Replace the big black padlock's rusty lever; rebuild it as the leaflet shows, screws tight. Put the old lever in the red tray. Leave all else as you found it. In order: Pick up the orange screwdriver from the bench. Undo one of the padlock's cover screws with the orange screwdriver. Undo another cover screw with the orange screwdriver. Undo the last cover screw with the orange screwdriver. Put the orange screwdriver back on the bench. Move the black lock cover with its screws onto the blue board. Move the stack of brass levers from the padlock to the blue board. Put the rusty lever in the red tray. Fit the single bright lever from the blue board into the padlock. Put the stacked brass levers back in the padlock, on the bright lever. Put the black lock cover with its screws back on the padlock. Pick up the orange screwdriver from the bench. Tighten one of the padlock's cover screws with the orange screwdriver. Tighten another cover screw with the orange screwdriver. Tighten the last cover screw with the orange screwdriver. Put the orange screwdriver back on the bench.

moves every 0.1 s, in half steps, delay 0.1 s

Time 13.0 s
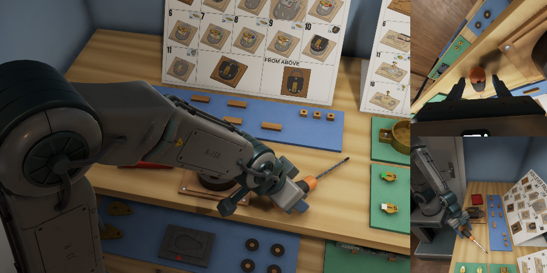C548 R534679369541587528444500583058e459566316

R500500500500500500460
R498500501500500500467
R500500500
hold
hold
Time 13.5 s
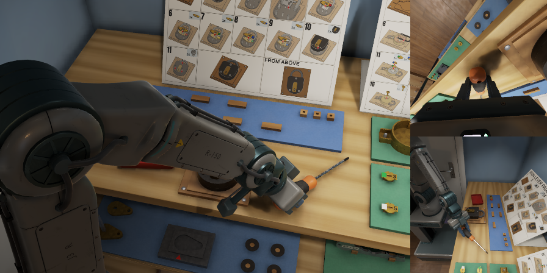C548 R534679369541587528444500583033e459566316

R500470500
R503438496500498500500
R508420485496486504500
R516426474491472509500
R524438463486456516500
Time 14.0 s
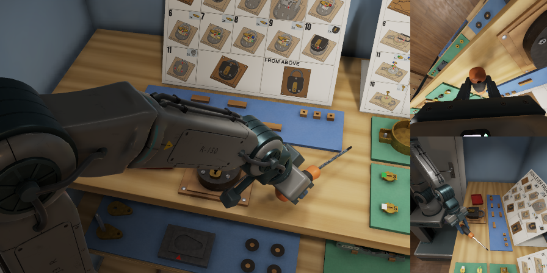C548 R536666366536589529437500578033e454565307

R528450454480442519500
R535458449474432520500
R542458454469426518500
R546454463462422514500
R549454482460418509500
